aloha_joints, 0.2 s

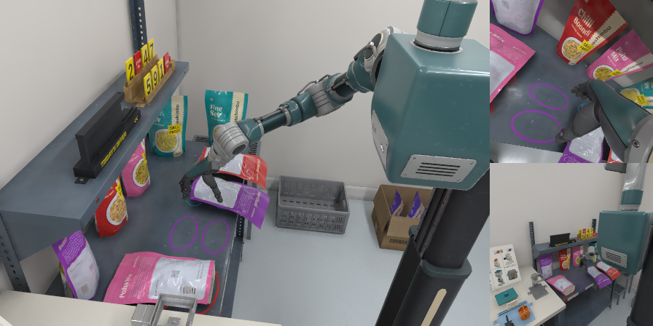R joints 20 51 -47 103 23 -64 58, 485 -234 132, -12 1 -99, 98 -18 -12, 94, tips 15 -7 124, 21 102 126, 3 101 125, -13 101 122, -28 100 105. Torso joints 791. Base. Camera 315 654 850, 5 -83 -55, -99 -9 5
[0.349, 0.883, -0.823, 1.802, 0.402, -1.109, 1.007, 0.98, 0.015, -0.007, 0.124, 0.021, 0.102, 0.126, 0.003, 0.101, 0.125, -0.013, 0.101, 0.122, -0.028, 0.100, 0.105, 0.791, 0.000, 0.000, 0.000]

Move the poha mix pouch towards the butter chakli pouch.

[0.438, 0.869, -0.908, 1.788, 0.541, -1.012, 0.705, 0.97, 0.015, -0.008, 0.125, 0.021, 0.101, 0.126, 0.004, 0.101, 0.125, -0.012, 0.101, 0.122, -0.028, 0.101, 0.104, 0.791, 0.000, 0.000, 0.000]
